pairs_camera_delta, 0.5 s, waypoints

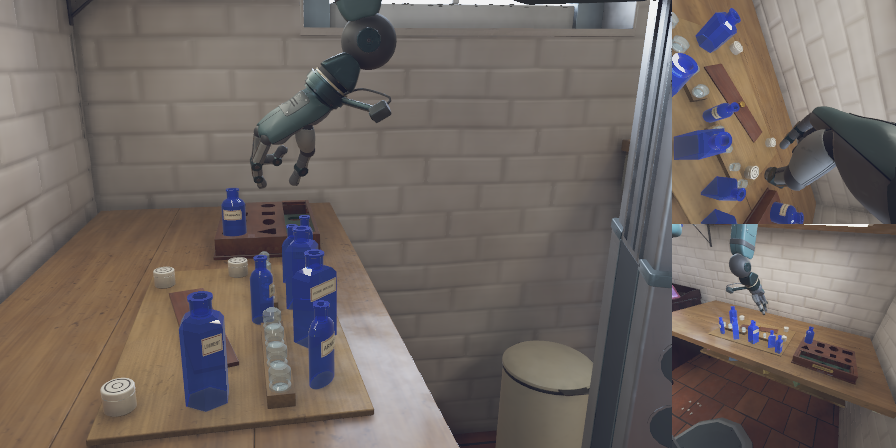R -87 -67 825, -17 78 60, -91 12 -40, 21, tips 15 22 124, 15 72 125, 7 44 74. Camera 1159, 0 -96 -28

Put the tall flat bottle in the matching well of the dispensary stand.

position x=+63 y=+37 z=-118 rotation rx=+9.6 ry=-32.0 rz=-0.8 thumb thumb_x=-1 thumb_y=-1 thumb_z=+0 index index_x=+0 index_y=+0 index_z=+0 middle middle_x=+0 middle_y=+0 middle_z=+0
